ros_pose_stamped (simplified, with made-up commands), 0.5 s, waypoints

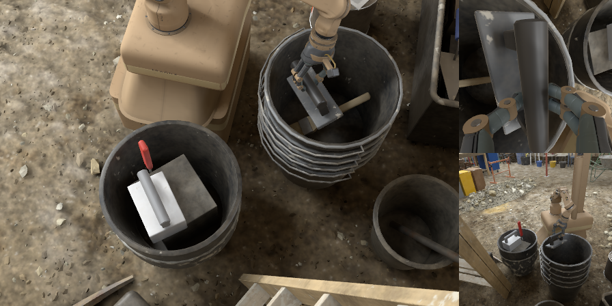R 192 391 541, 34 -7 -94, 50 -83 24, 21, tips 0 -18 121, 10 17 122, -10 18 122. Camera 905 371 1817, -36 -9 -93, -23 97 -1
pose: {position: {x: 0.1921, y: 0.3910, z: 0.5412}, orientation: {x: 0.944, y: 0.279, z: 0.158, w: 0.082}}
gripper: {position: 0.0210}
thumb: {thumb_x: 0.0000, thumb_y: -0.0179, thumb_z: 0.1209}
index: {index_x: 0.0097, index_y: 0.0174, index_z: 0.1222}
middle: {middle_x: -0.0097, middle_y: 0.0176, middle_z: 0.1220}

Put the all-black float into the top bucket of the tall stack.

pose: {position: {x: 0.1579, y: 0.4001, z: 0.3835}, orientation: {x: 0.938, y: 0.222, z: 0.243, w: 0.107}}
gripper: {position: 0.0062}
thumb: {thumb_x: 0.0000, thumb_y: 0.0088, thumb_z: 0.1065}
index: {index_x: 0.0097, index_y: -0.0045, index_z: 0.1131}
middle: {middle_x: -0.0097, middle_y: -0.0042, middle_z: 0.1131}
